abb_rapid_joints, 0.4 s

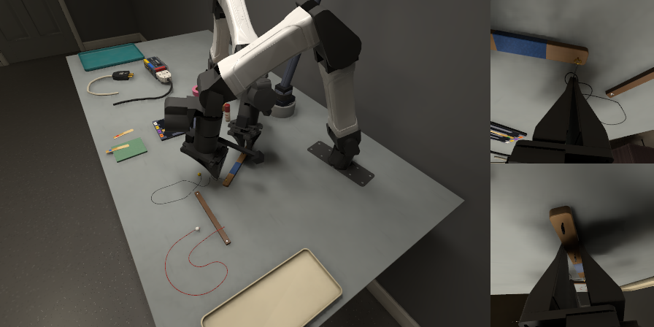R joints 67 27 96 36 107 38, 249 90 864, 40 20 -90, -45 89 0, 17. L joints 29 22 99 48 84 -35, 385 125 875, 10 -18 -98, 90 43 1, 1. Camera 624 506 1381, -46 -52 -72, -76 65 2
T_ROB_R: MoveAbsJ [67.2,27.4,95.9,36.1,106.7,37.6], vmax, fine, tool0;
T_ROB_R: g_MoveTo 17.0;
T_ROB_L: MoveAbsJ [29.3,22.3,98.9,48.5,83.8,-34.6], vmax, fine, tool0;
T_ROB_L: g_MoveTo 1.2;

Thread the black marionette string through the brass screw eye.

T_ROB_R: g_MoveTo 12.7;
T_ROB_L: MoveAbsJ [29.3,22.2,99.4,48.3,83.9,-34.6], vmax, fine, tool0;
T_ROB_L: g_MoveTo 0.4;
